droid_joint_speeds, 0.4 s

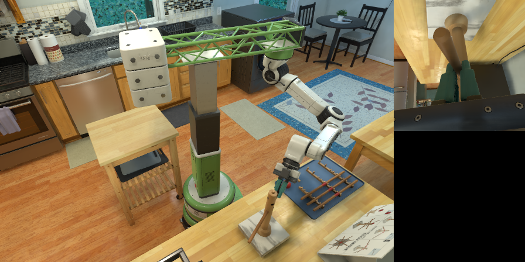R joints 60 70 80 90 -67 -57 -4, 64 -568 203, -53 -40 -75, 60 -80 0, 11. Torso joints 558. Base. Camera -385 -1072 1053, 18 76 -63, 96 -26 -5

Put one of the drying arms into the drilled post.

[0.00, 0.00, 0.00, 0.00, 0.00, 0.00, 0.00, 0.73, 0.000, 0.000, 0.000, 0.000]
